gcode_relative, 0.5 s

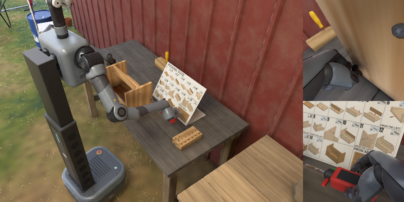R 475 -417 846, 9 49 -87, 99 -16 1, 35, tips 17 21 123, 26 72 125, 6 72 124, -15 73 121. L 559 209 827, -15 -20 -97, -82 57 1, 0, tips 38 -63 103, 25 -42 64, 6 -41 65, -13 -38 59. Base. Camera -481 -1200 2048, 53 54 -66, 70 -71 -1

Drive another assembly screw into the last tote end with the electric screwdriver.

T1 G91 G1 X-0.4 Y1.8 Z0.5 A0.0 B0.0 C0.0 S20.0
T2 G91 G1 X0.0 Y0.0 Z0.0 A0.0 B0.0 C0.0 S0.6
